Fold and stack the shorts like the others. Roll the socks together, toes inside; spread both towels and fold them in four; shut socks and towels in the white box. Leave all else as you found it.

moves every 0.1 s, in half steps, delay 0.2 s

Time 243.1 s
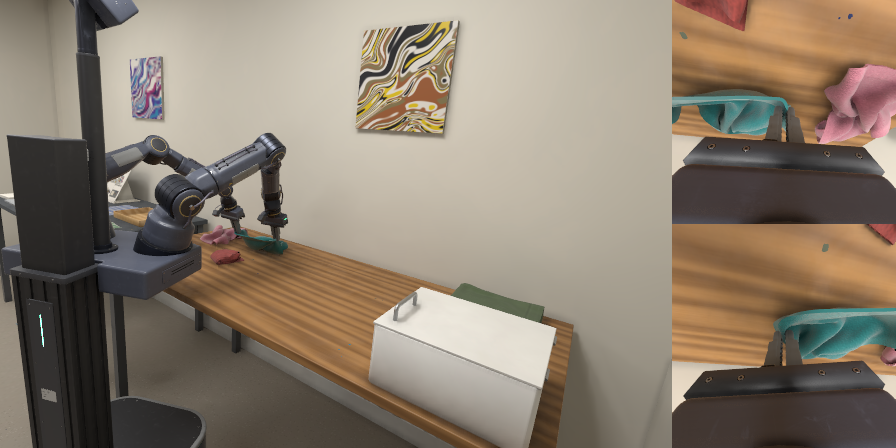C513 R440614650510595530406500534005e441511569 L392614669520593532415500552005e322522611

R497442494502500500500 L494444499
R497438494 L492438497502496500500
R495436493504502499500e498474474 L491436495
R495432491 L491432495500496500500
R495430491 L491430495500496500500
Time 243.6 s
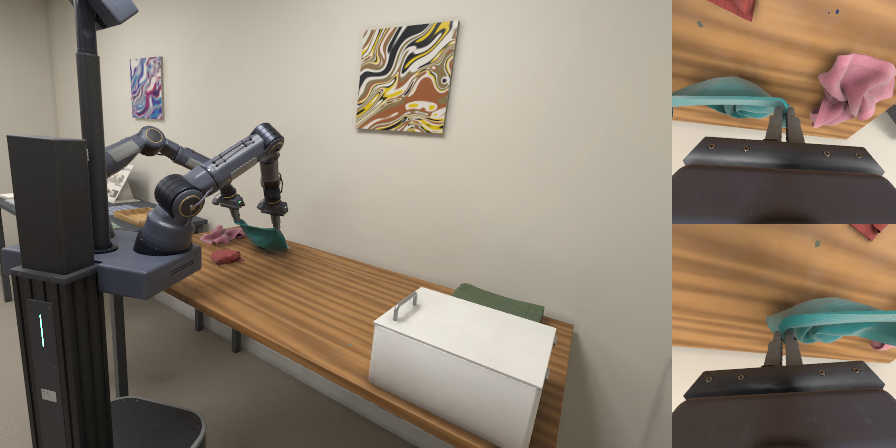C513 R440600649511594531406500534005e440503563 L391600668519592534413500549005e319513608

R492428489502500498500 L489428495502496500500
R492426489504500497500 L487426494502496500500
R492426487 L487426492502496500500
R492426487502502498500 L489424491502494500500e482474488
R490426487502502498500 L487426492e482476488
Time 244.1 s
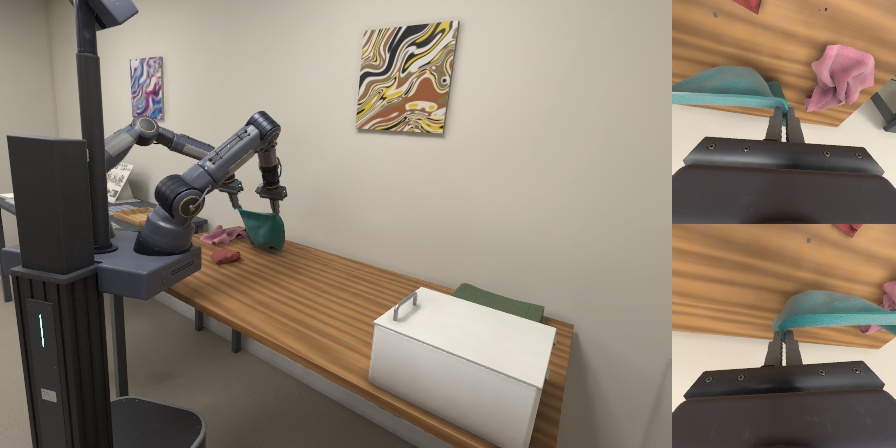C513 R439582647512593534406500534005e437494554 L389582667518592535411500546005e315504603

R488426488504500499500 L483426492500494500500
R488428486504500499500 L484428486
R487428482 L484428484502496500500
R485430482502502498500 L479432483502496500500
R483430480502502498500 L477434481502494500500
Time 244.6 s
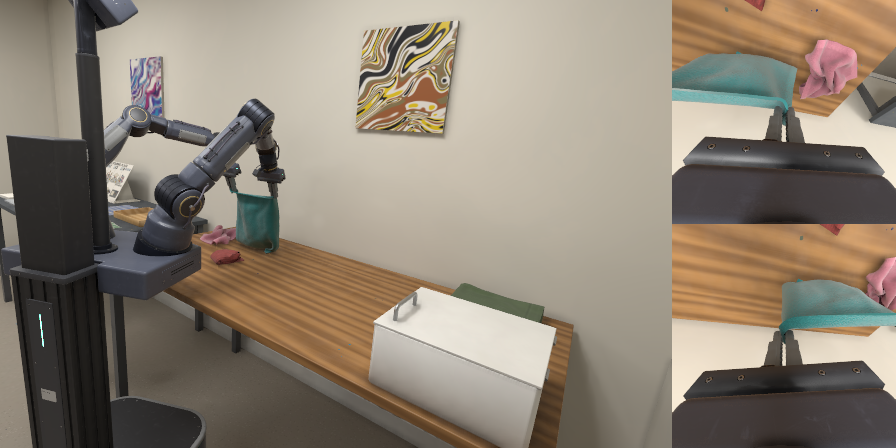C513 R436563644513592536406499535005e433487546 L386563665517592536410500543005e311496599

R481432480 L477434479
R481436478502500498500e490484473 L477436479502496500500
R481442480504500497500 L479442481502496500500
R483446480 L479446481
R483452482 L479452481500496500500
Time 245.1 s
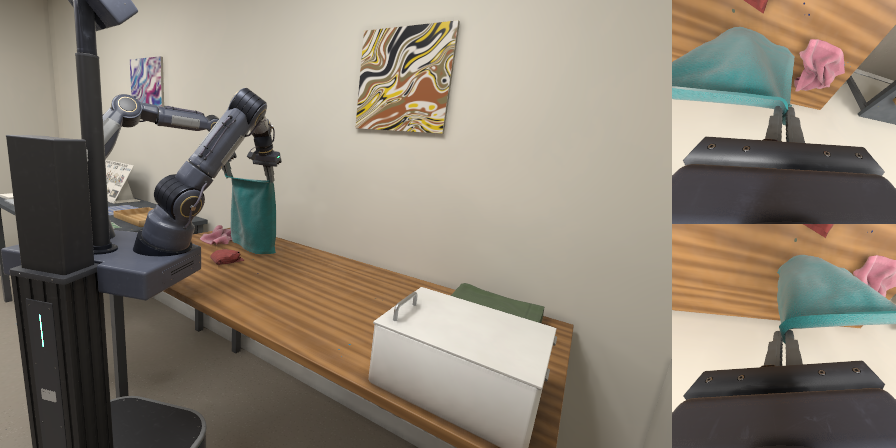C513 R432546639514591538407500536005e429481538 L381547660516591538408500539005e306489593

R483454482502502500500 L479454481
R486460484 L483460482
R488466486 L486466484502498500500
R493480491500500498500 L489480491
L494492497
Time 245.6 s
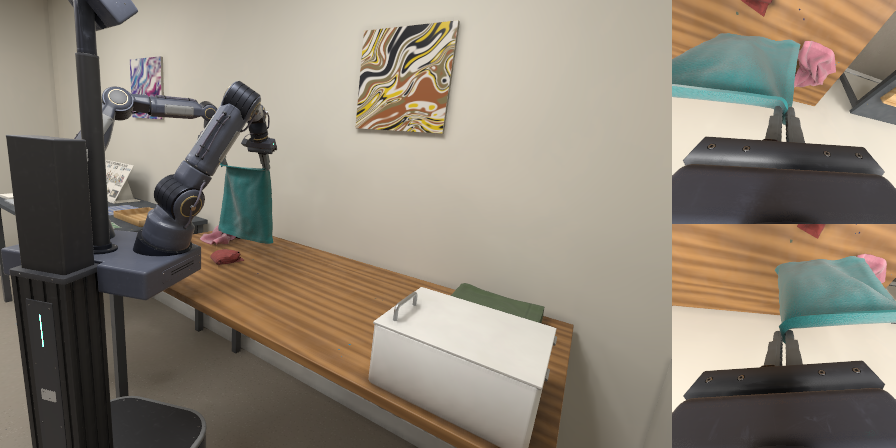C513 R428535635515591539407499537005e426478533 L377535655516591539407500537005e302484588

R500498498
hold
hold
hold
hold
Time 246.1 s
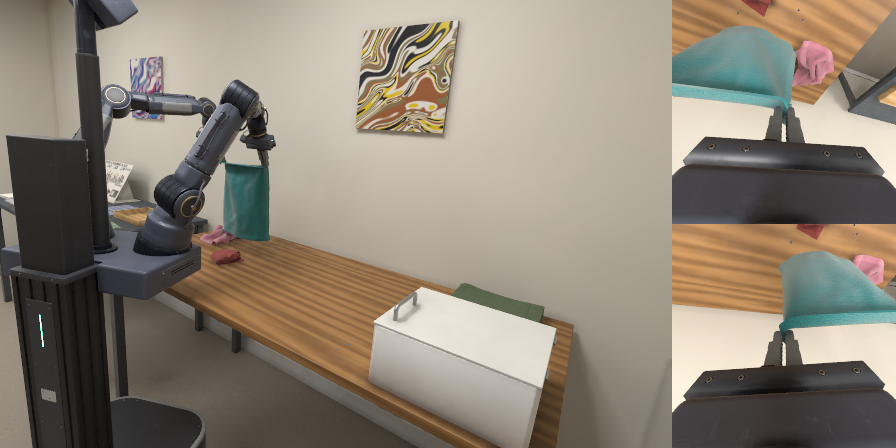C513 R428533635515591539407500537005e426478533 L376534655516591539407500537005e302484588

hold
hold
hold
hold
hold
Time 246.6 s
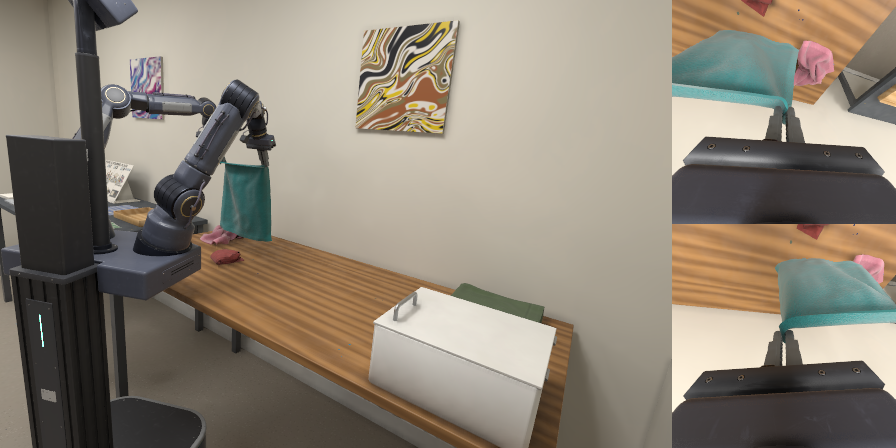C513 R428533634515591539407500537005e426478533 L376534655516591539407500537005e302484588

hold
hold
hold
hold
hold
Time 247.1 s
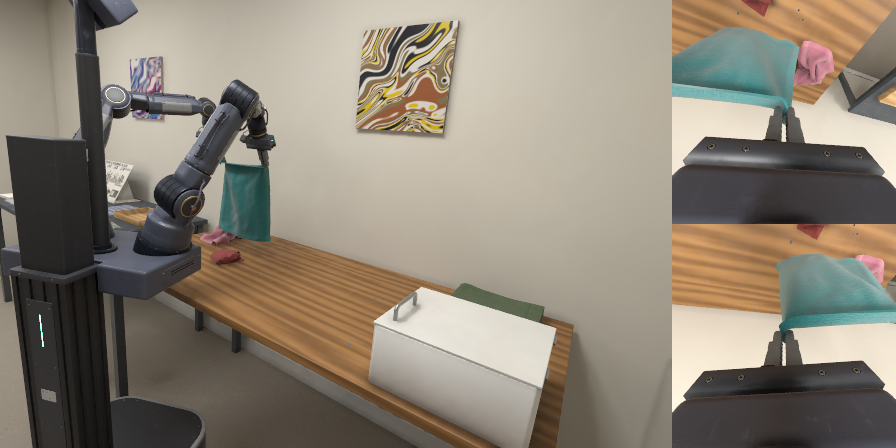C513 R428533634515591539407500537005e426478533 L376534655516591539407500537005e302484588

hold
hold
hold
hold
hold
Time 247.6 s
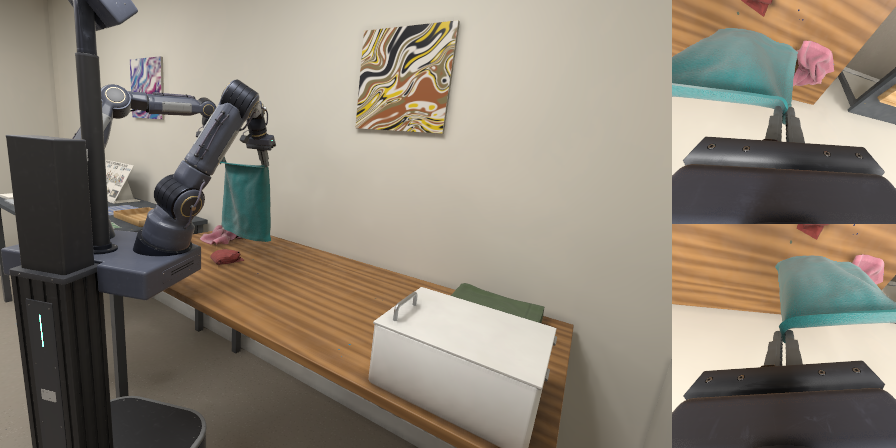C513 R428533634515591539407500537005e426478533 L376533655516591539407500537005e302484588

hold
hold
hold
hold
hold
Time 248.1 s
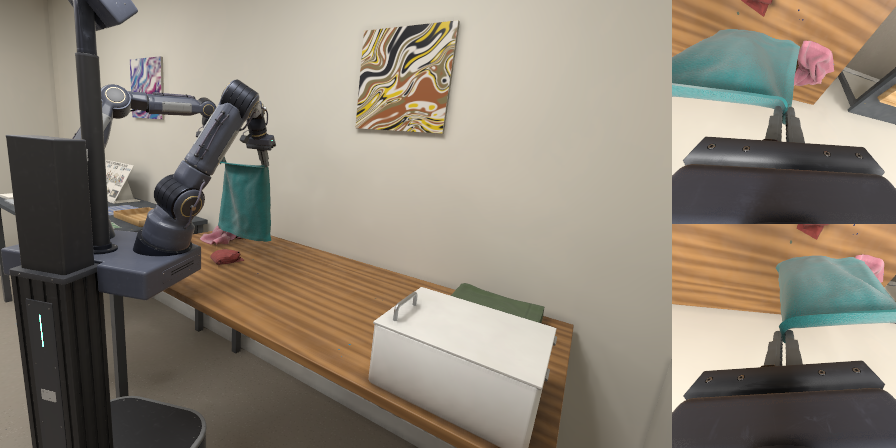C513 R428533634515591539407500537005e426478533 L376533655516591539407500537005e302484588

hold
hold
hold
hold
hold
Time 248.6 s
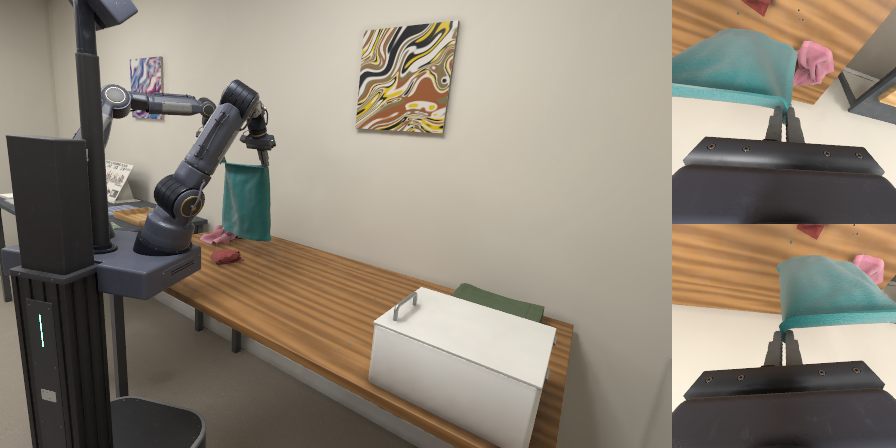C513 R428533634515591539407500537005e426478533 L376534655516591539407500537005e302484588

hold
hold
hold
hold
hold
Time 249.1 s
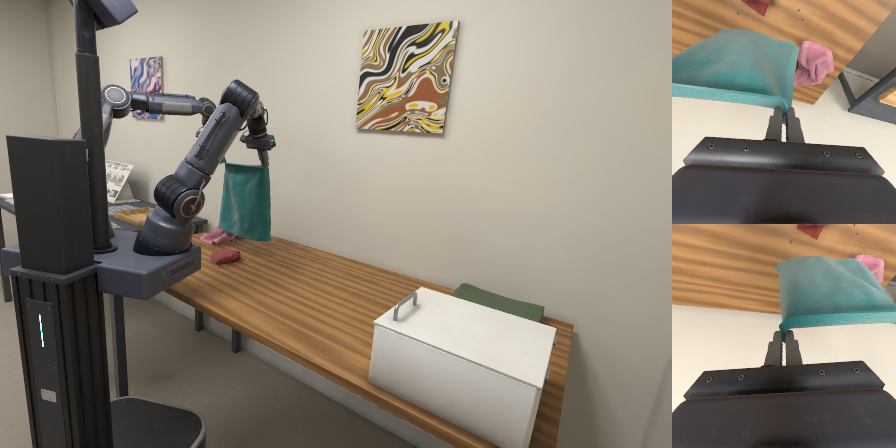C513 R428533634515591539407500537005e426478533 L376534655516591539407500537005e302484588

hold
hold
hold
hold
hold
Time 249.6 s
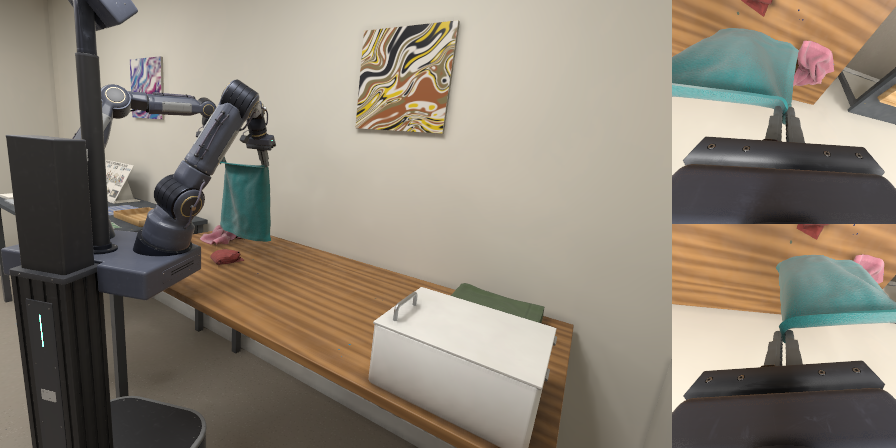C513 R428533634515591539407500537005e426478533 L376534655516591539407500537005e302484588

hold
B499495497
B497487492
R501498496 B495476486
B493466479
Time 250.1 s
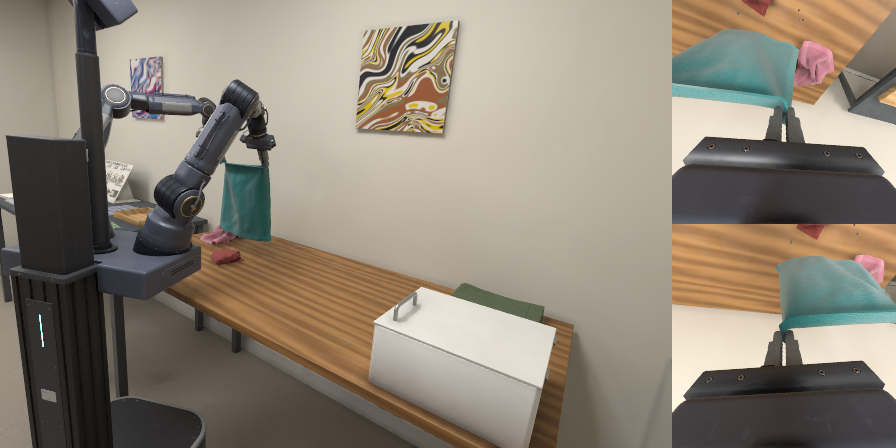C513 R429533634516591539407500537005e428478531 L377534654516591539407500537005e305484587

B490457473
B488449469
B486442465
B486437462
B484434459
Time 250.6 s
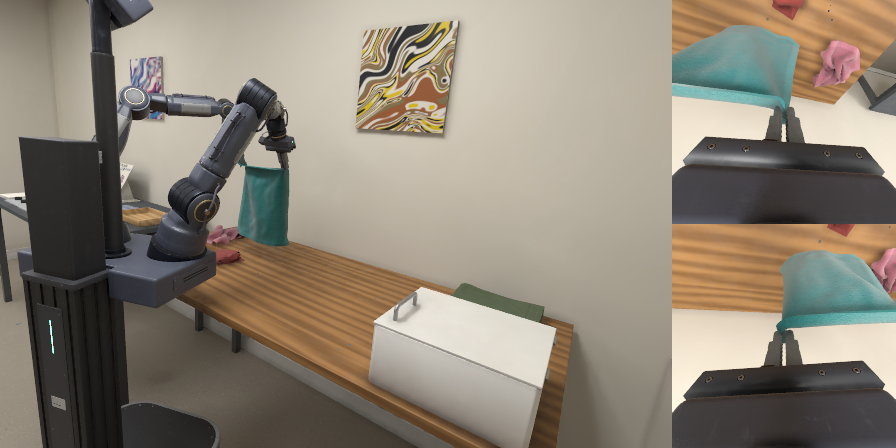C513 R458533616519591538411500545005e450478512 L409533641519591538411500545005e333484579

B484432458
B483429456
B484431458
B484433459
B485438461
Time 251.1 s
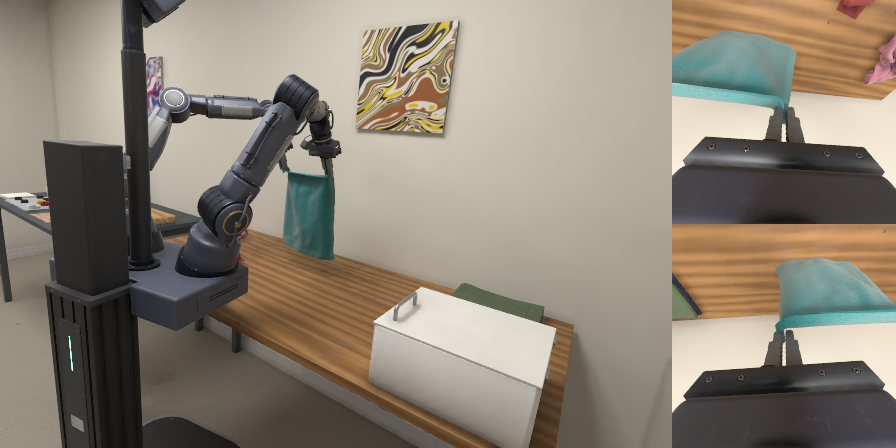C513 R505533579524591534419500558005e481478477 L460533611525591534419500558005e376484562

B486443464
B487447467
B490454472
B492464478
B495475484
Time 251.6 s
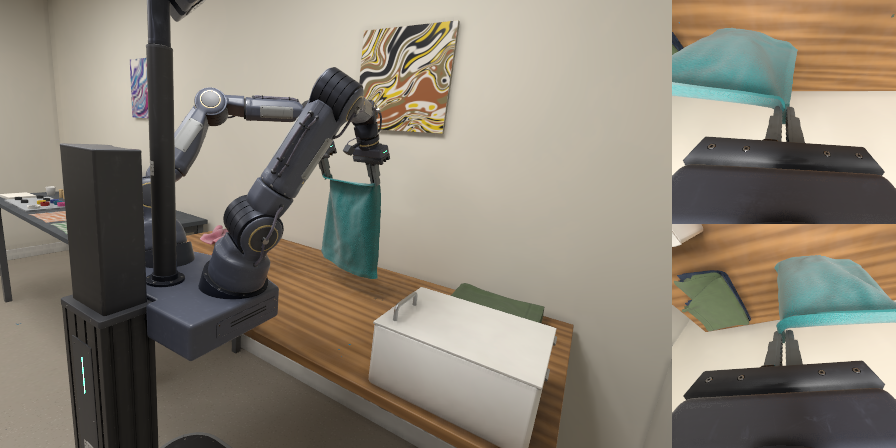C513 R540533542529591531427500568005e502478446 L499533580529591531427500568005e408484543

B496484490
hold
hold
hold
hold
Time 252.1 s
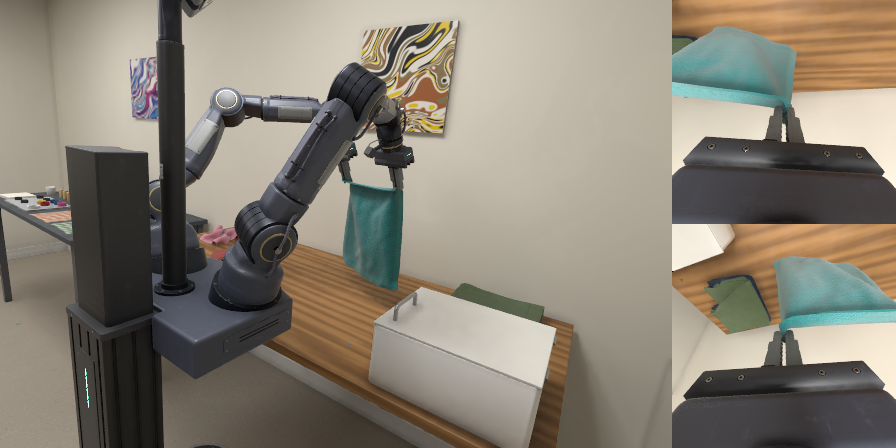C513 R550533529530591530430500571005e507478438 L511533568530591530430500571005e415484538

hold
hold
hold
hold
hold
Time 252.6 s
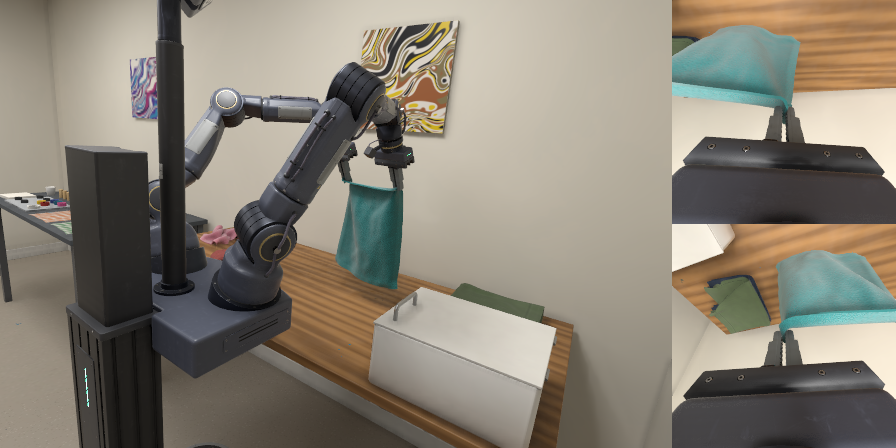C513 R550533529530591530430500571005e507478438 L511534569530591530430500571005e416484538

hold
L498498498
hold
hold
hold
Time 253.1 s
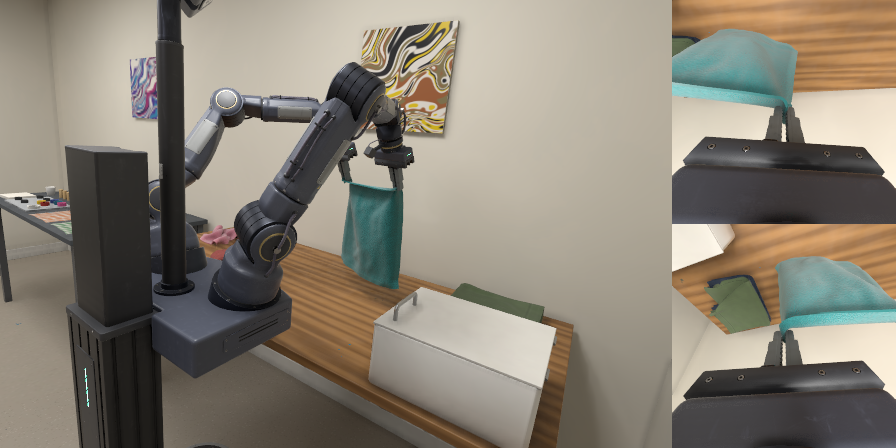C513 R549533529530591530430500571005e507478438 L511534569530591530430500571005e416484538

hold
hold
hold
hold
hold
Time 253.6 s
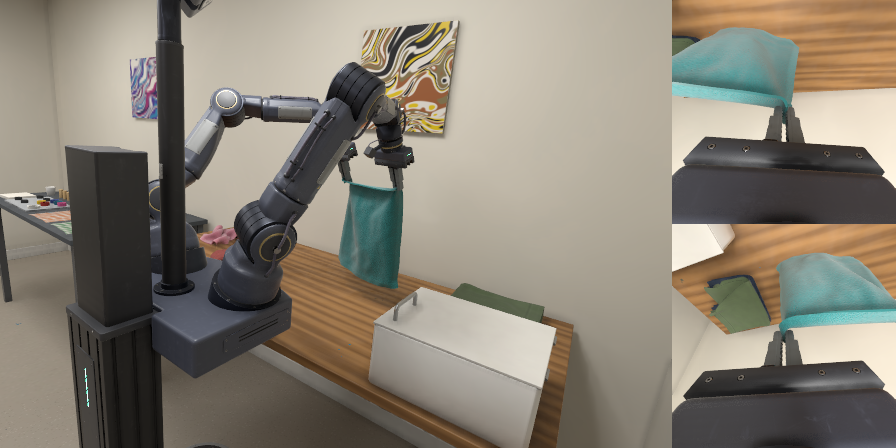C513 R550533529530591530430500571005e507478438 L511534569530591530430500571005e416484538

hold
hold
hold
hold
hold
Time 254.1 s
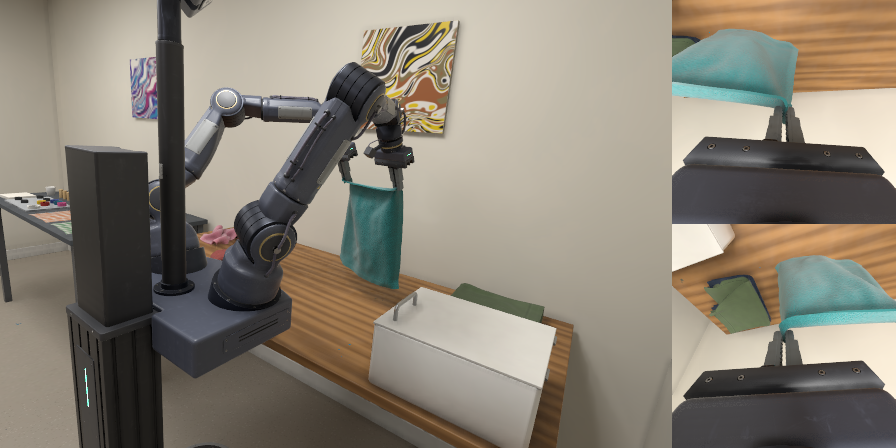C513 R550533529530591530430500571005e507478438 L511534569530591530430500571005e416484538

hold
hold
hold
R501500520502498498500 L498500516502498498500
R506502542504496497500 L499500536504496497500
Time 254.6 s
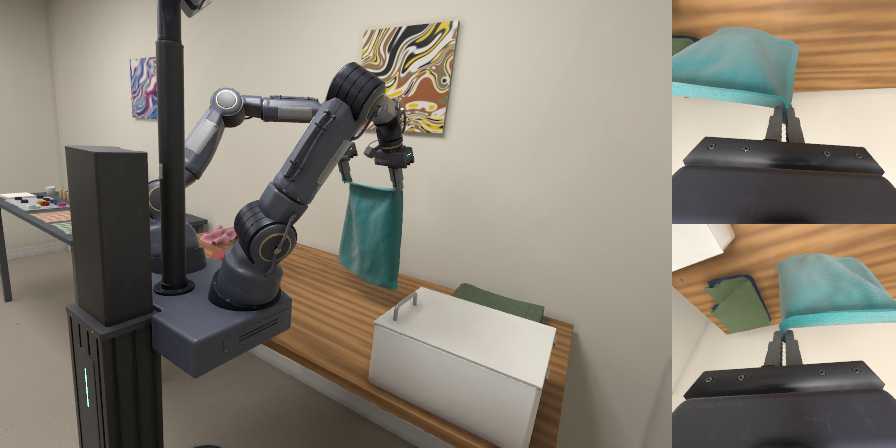C513 R550533529530591530430500571005e507478438 L511534569530591530430500571005e416484538

R510506559503494495500 L501504552504494497500
R513508565505494495500 L502506556505494495500
R512512569505492493500 L504512558505492493500
R512516573507492493500 L504516560507492493500
R514520573507492493500 L504522560507492495500
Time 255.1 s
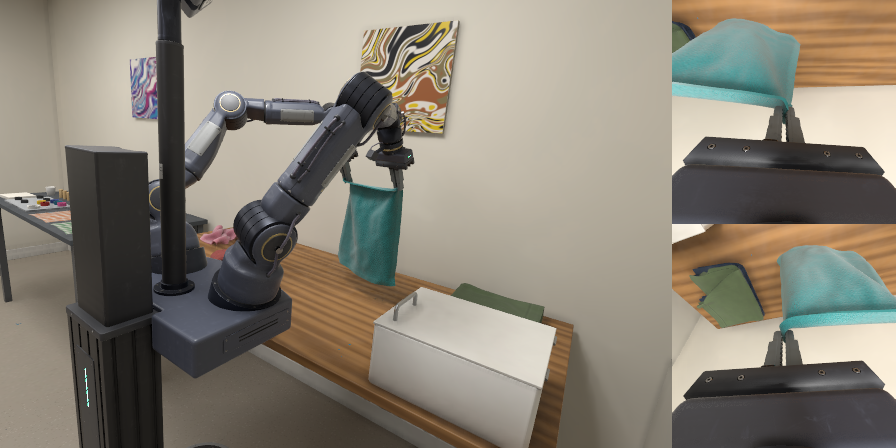C513 R552535542531589534427500568005e513483448 L512535579531589534427500568005e418487541

R516526572507492495500 L506526560507492495500
R516528569507492495500 L506530558507492495500
R515532563507492495500 L505532552507492495500
R514536555507492493500 L506538544507492495500
R513544551507494493500e522538539 L506544540505494495500
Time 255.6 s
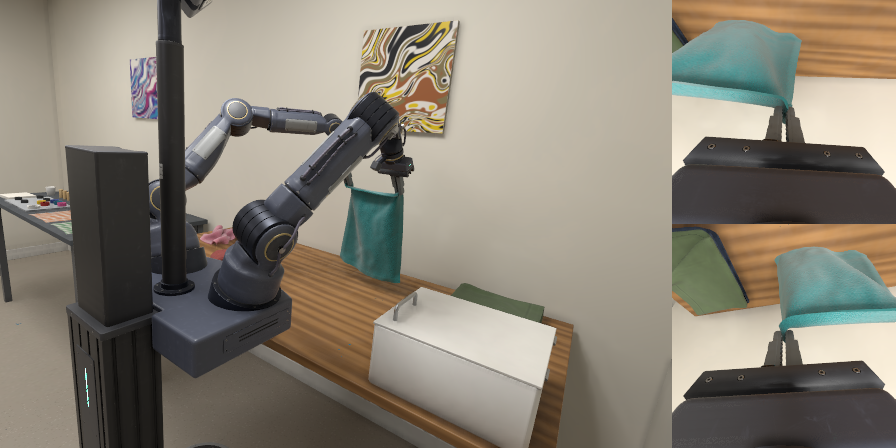C513 R557542561532585541422500563005e519490462 L514542595533585541422500563005e421492545

R512548545505494495500 L505550536505494495500
R511550539506494497500 L504550532505494495500
R510546529506496497500 L505546523506496497500
R507540521504498497500 L502538518504498497500
R502522512502498498500 L499522510502498498500
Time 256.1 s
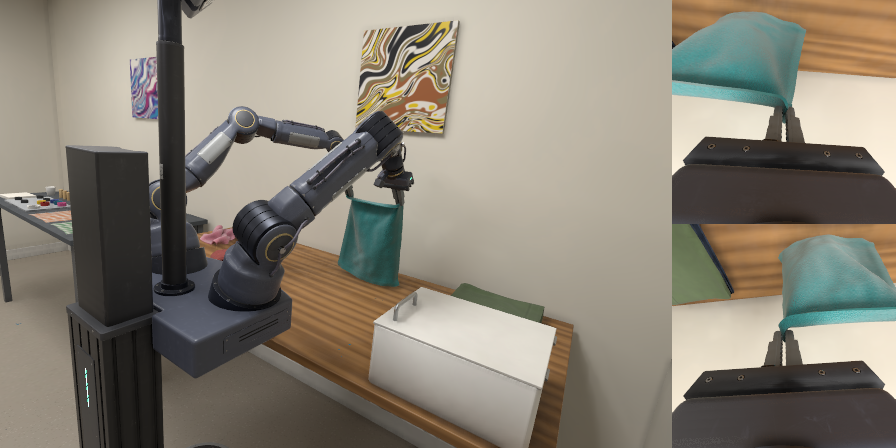C513 R561554573533582547419500558005e524499470 L517554605533582547419500558005e425497548

R499506504
hold
hold
hold
hold
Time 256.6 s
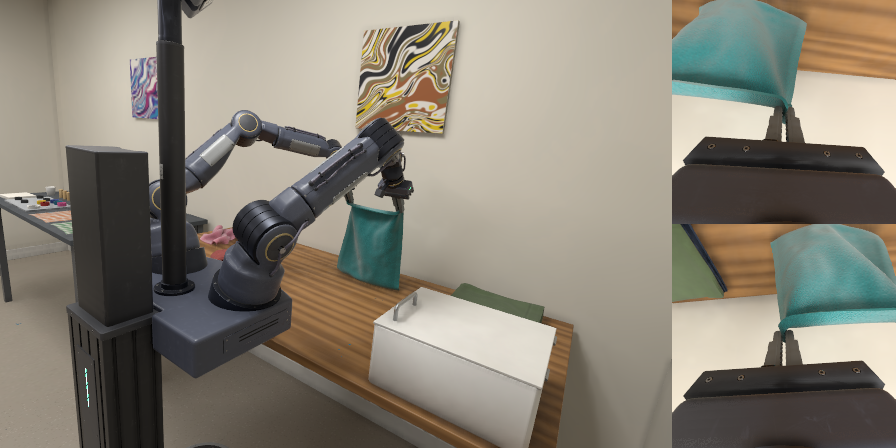C513 R562559576534581548418500557005e524500471 L517558607534581548418500557005e426498548

R500498498 L498498498
R499498496
L500498498
hold
L498498498
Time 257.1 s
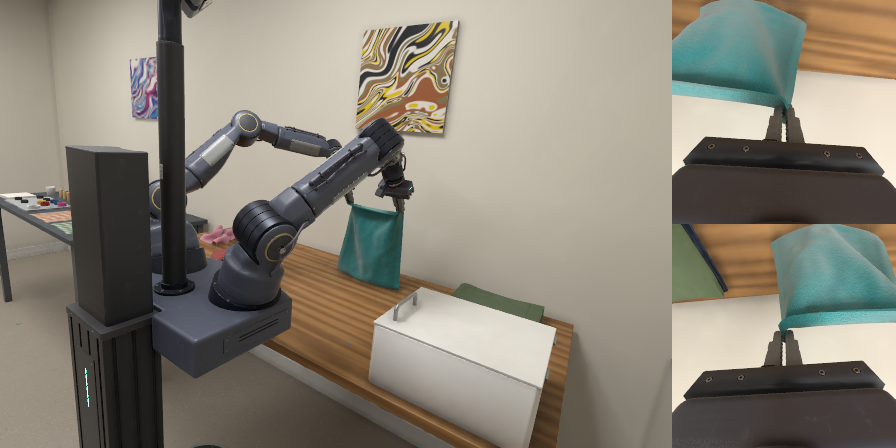C513 R562559575534581548418500557005e524500471 L517558607534581548418500557005e426498548

L496498499
hold
hold
hold
hold
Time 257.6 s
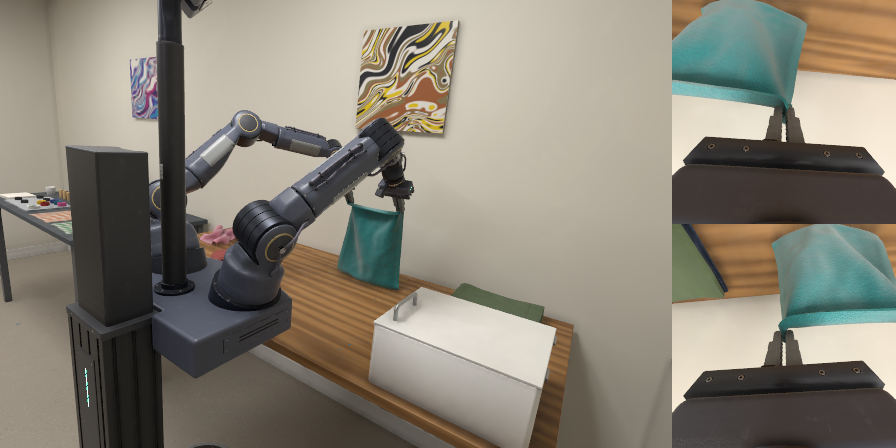C513 R562559575534581548418500557005e524500471 L518558607534581548418500558005e426498548

hold
hold
hold
hold
hold
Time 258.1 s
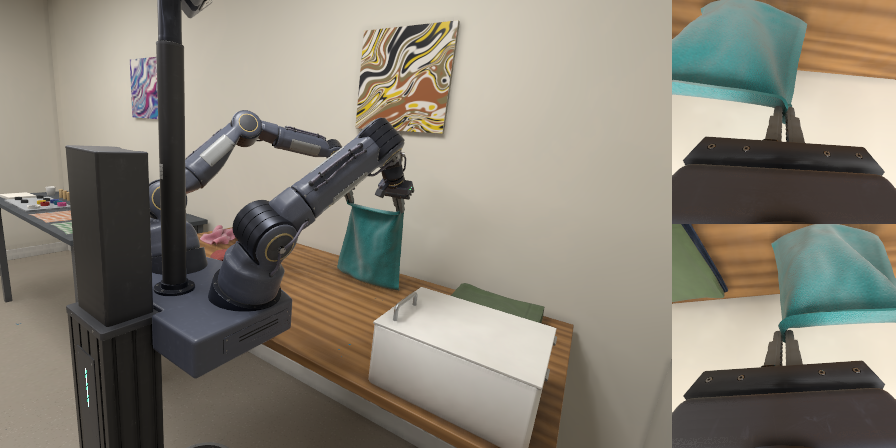C513 R562559575534581548418500557005e524500471 L518558607534581548418500557005e426498548

R493510491 L491510491
R488522484 L486522484500498500500
R483532476498502500500 L483532476
R480532472 L480534474500496502500
R478536471498504500500 L478538473498496502500
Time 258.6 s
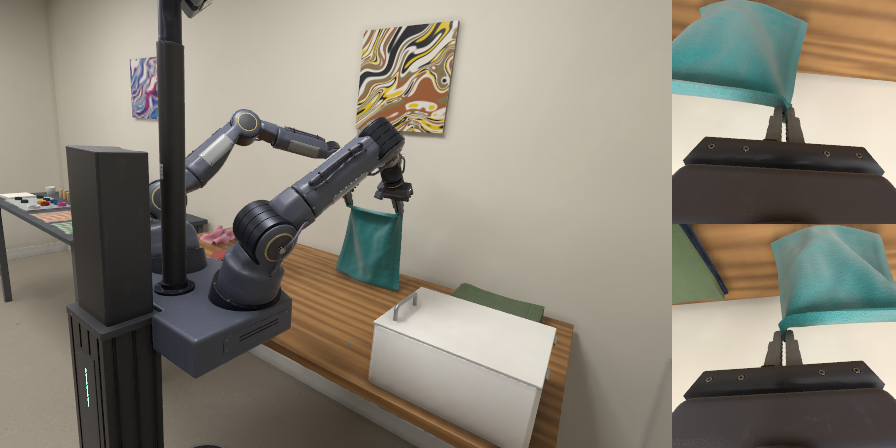C513 R561562573534581548418500557005e524499469 L516562605534581548418500557005e425496547

R477540469498504500500 L477540469498496500500e496494499
R475544467498504502500 L473542465496496501500
R475544463496504503500 L473544463496494503500
R472546459496506503500 L472546461496494503500
R470548458496506503500 L470548458496494503500
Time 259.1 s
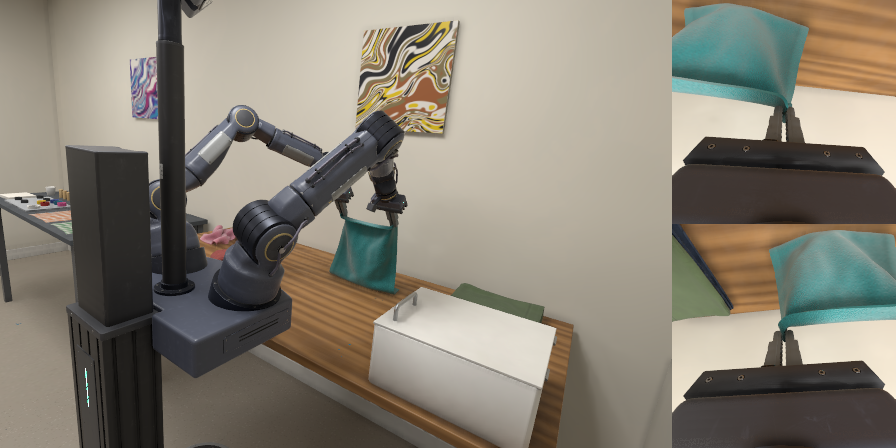C513 R555573566534582545420500560005e523496466 L511572597531582547416501554005e423494545

R468548456496508503500e497496496 L468548456494492503500
R465548454495508505500e500498498 L465550454495492505500
R467550450493508505500 L465550450493490505500
R467548450493510505500 L465548450492490503500
R463550449493510507500 L465550448492490503500
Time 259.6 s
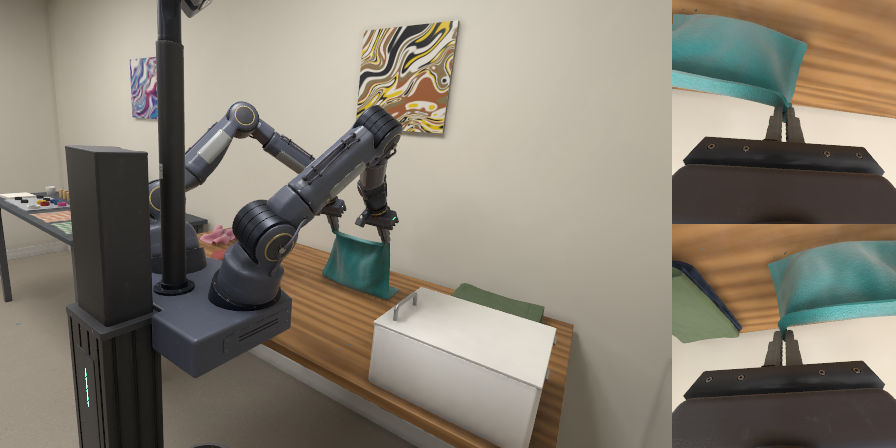C513 R548585555534585540424500565005e521493465 L503585586526585546413500549005e425491541

R463548449493510507500 L463550449493490505500
R465550448493512507500 L464550446491490505500
R462550447493512507500 L462550447490488503500
R460550447493512507500 L463550449490488503500
R463548449493512507500 L463548449490486503500
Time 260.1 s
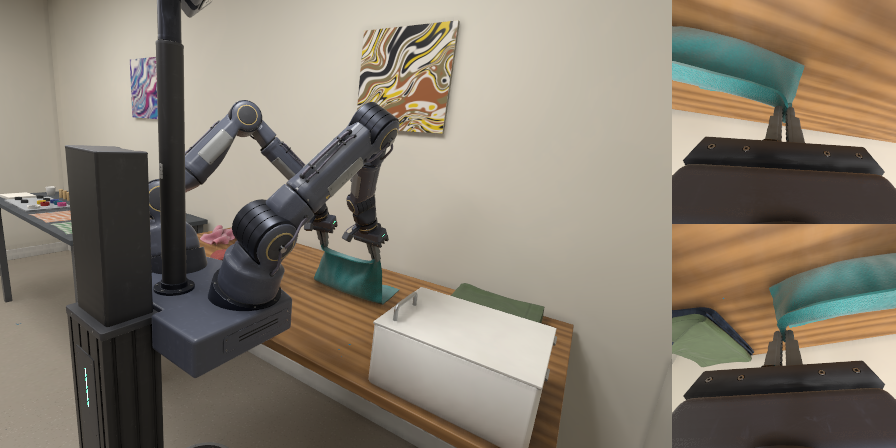C513 R539599542533589532431500572005e519492467 L494599573518589541409500541005e429491536

R463548449493512507500 L462548447490486503500e519510491
R465546448493512507500 L465546448490488503500
R463546449493514507500e508516513 L463546449490488503500
R465544450493514507500 L465544452490488503500
R465544450493514509500 L465544452490486501500
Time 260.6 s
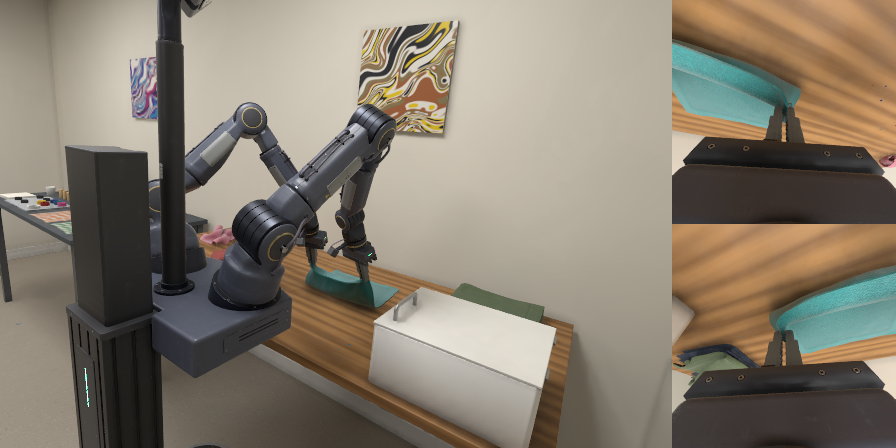C513 R530612528530593523439500579005e519494470 L485612560511593536405500530005e434493532

R467542454495512509500 L465544452490486501500
R468542456495512509500 L467542454488486502500
R468540456495512509500 L470540456488488504500
R470534460495512509500 L470536460490490503500
R472532459493510509500 L470532462490490501500
